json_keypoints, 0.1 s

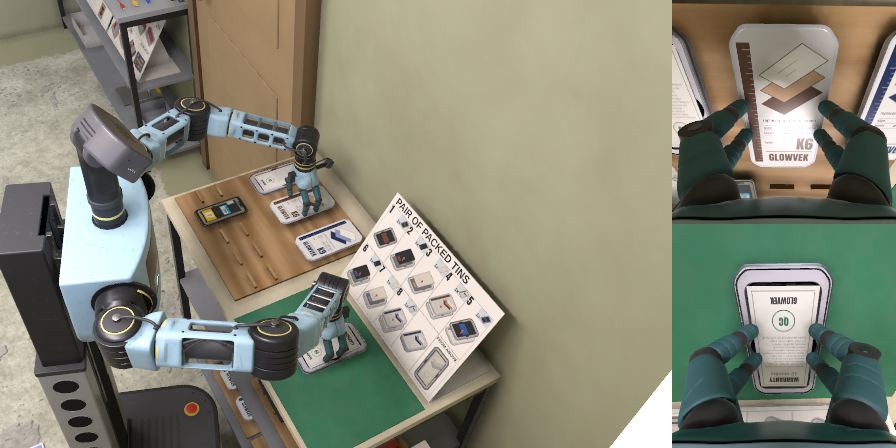R 500 -81 25, 0 0 -100, -31 95 0, 51, tips 19 -34 131, 19 34 131, -19 34 131, -19 -34 131. L 517 398 47, 0 0 -100, 34 -94 0, 72, tips 19 43 131, 19 -44 131, -19 -44 131, -19 43 131. Base. Camera 247 -1001 1474, 18 66 -73, 98 -18 7
{"right": {"points": [499.7, -81.3, 145.1, 511.1, -114.8, 24.9, 488.9, -46.9, 25.2], "thumb": [18.6, -34.0, 130.9], "index": [18.6, 33.6, 131.0], "middle": [-18.6, 34.0, 131.1], "ring": [-18.6, -33.8, 131.1]}, "left": {"points": [517.0, 398.0, 166.6, 532.0, 354.8, 46.6, 501.0, 441.0, 46.6], "thumb": [18.6, 43.3, 130.8], "index": [18.6, -44.4, 130.9], "middle": [-18.6, -44.4, 131.1], "ring": [-18.6, 43.3, 131.0]}, "base": [0.0, 0.0, 0.000]}

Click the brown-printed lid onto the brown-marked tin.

{"right": {"points": [498.8, -93.8, 174.0, 510.9, -129.0, 53.9, 487.6, -57.5, 54.1], "thumb": [18.6, -35.1, 131.0], "index": [18.6, 35.3, 131.2], "middle": [-18.6, 34.2, 131.2], "ring": [-18.6, -34.2, 131.1]}, "left": {"points": [485.0, 356.1, 186.8, 497.7, 320.4, 66.7, 472.3, 392.8, 67.0], "thumb": [18.6, 32.7, 130.6], "index": [18.6, -29.4, 130.6], "middle": [-18.6, -28.3, 130.6], "ring": [-18.6, 29.9, 130.7]}}
